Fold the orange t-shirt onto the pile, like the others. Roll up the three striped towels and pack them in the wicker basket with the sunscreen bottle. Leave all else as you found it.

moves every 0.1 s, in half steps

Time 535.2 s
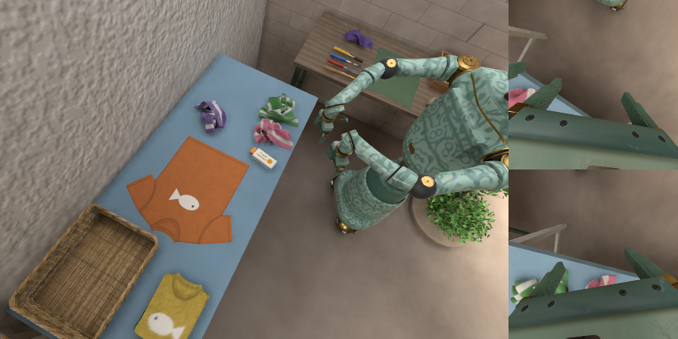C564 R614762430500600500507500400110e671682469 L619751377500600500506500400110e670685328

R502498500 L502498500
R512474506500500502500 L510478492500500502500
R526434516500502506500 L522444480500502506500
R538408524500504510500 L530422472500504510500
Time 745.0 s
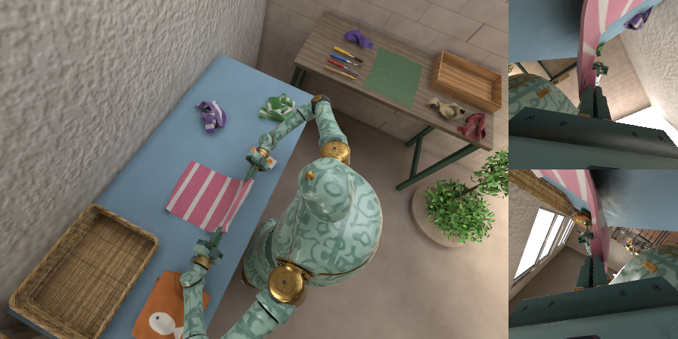C564 R520755355457513411568569477004e599710433 L495755302542512590439430538004e489708195

R500500500468508436500 L500500498468492434500
R500498500474508446500 L500500498474492444500
R502500500486504470500 L500500500486496472500
hold
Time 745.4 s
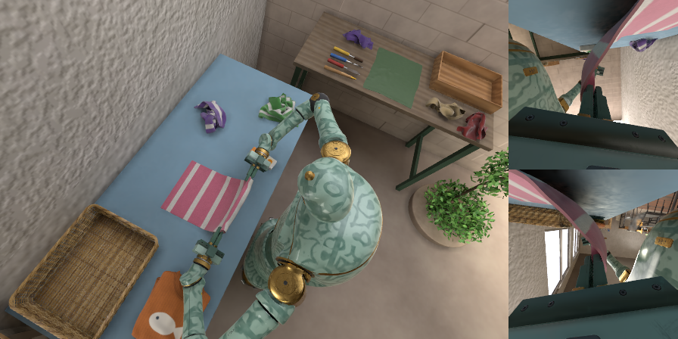C564 R520755355457512411587534463004e597708434 L495755302543513590417466544004e489707196

hold
hold
hold
R502498500486504472500 L500498498486496472500
R502498500474508444500 L500498498474492444500
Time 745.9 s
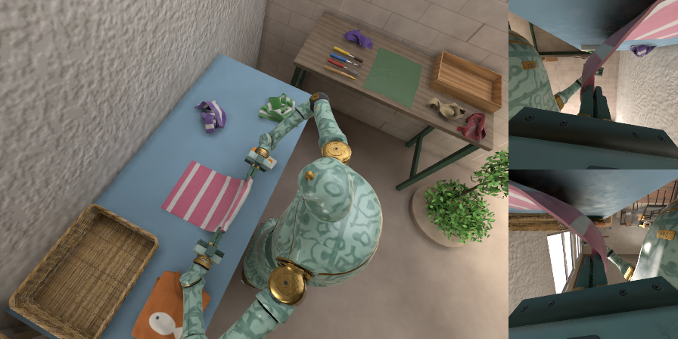C564 R520755355457512411590518459004e596708434 L495755302542513590412481544004e488707196

R500498500470508436500 L500498500470492436500
R500498500468508436500e482484502 L502500500468492434500
R500500502468508436500 L500500498468492436500
R502500502470508436500 L500498498468492436500
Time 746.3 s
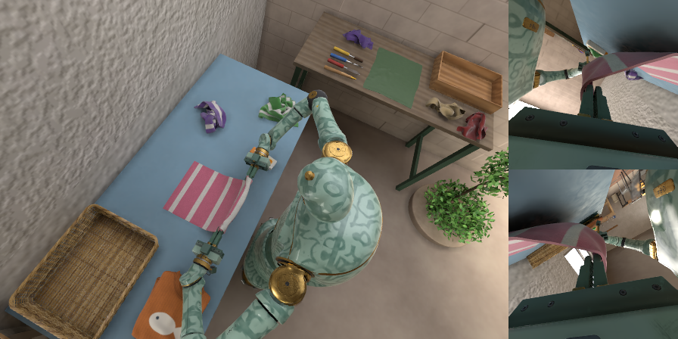C564 R520755355458512410582464456004e593705434 L495755302543512590414536536004e487705197

R502498500470508436500 L500498500468492436500e490486508
R502498500468510434500e496494500 L500500500468490436500
R500500500468510434500e502502500 L500500498470490436500
R502500500470508436500e502504500 L502498498470492436500e498498502
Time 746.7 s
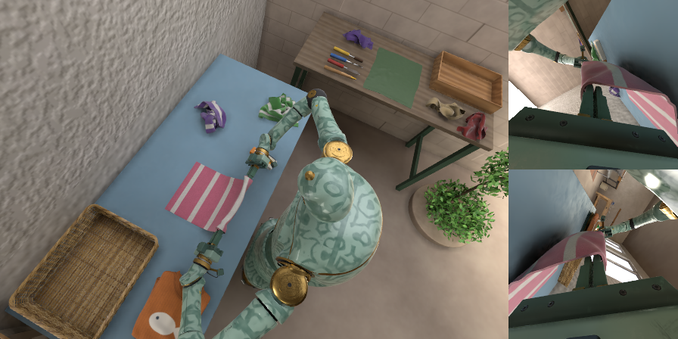C564 R520755354458512410550420466004e592703434 L495755302543512590441579517004e485702198

R502498500470508436500 L500500500468492434500
R500498500468510436500e502500500 L500500500468490434500e500500500
R500500500468510434500 L500498498468490436500e504502496
R502500502468508434500e500500500 L502498498470492436500
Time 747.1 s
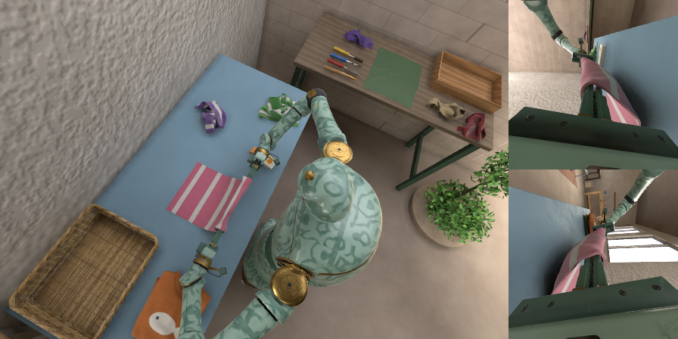C564 R520755354458512410502401486004e591703434 L495755302543512590487599493004e485702198

R502498500468508436500e504504500 L500498500470492434500e500502500
R502500500468508436500 L500500500468492434500
R500498500470508436500 L500500498468492436500
R500498500470510434500 L500498498468490436500
